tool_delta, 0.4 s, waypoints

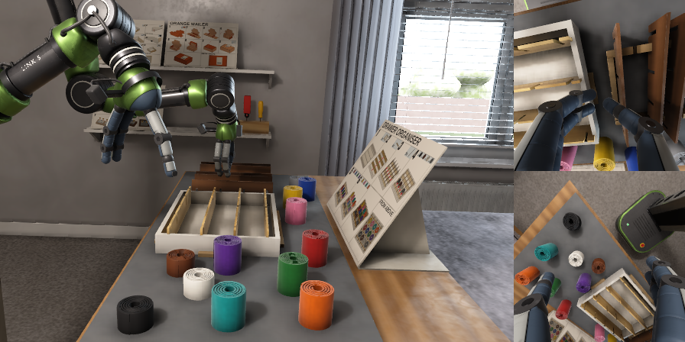R -193 172 738, 0 100 0, -82 0 57, 126, tips 0 -75 146, 12 74 147, -12 74 147. L -78 308 1239, -2 100 -4, 25 4 97, 10, tips 0 14 145, 12 -13 147, -12 -14 147. Base. Camera 415, 1 24 97, 100 -4 0

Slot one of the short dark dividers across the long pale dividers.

Ri500500500m500500500 L493540515500498475501t500500500i500500500m500500500 B500500500
